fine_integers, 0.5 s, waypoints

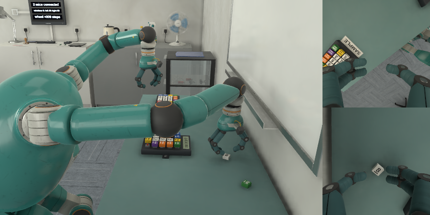R 670 -185 23, 0 0 -100, -100 -5 0, 38, tips 0 -28 129, 12 27 131, -12 27 131. L 458 247 149, 0 0 -100, -86 -51 -1, 39, tips 0 29 130, 12 -27 131, -12 -27 131. Base. Camera 273 -996 512, 18 92 -35, 98 -19 0
67005,-18534,2306,-22761,21641,-76,3827,0,-2824,12944,1151,2698,13073,-1152,2727,13058,45758,24696,14886,-27291,15457,-38,3858,0,2875,12992,1152,-2706,13053,-1151,-2679,13054,0,0,0

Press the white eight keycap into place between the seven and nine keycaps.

67051,-18436,804,-22768,21644,-67,2255,0,-2184,12953,1151,1703,13070,-1152,1732,13055,45766,24682,14867,-27292,15458,-34,3843,0,2867,12995,1152,-2716,13044,-1151,-2690,13045,0,-1,0
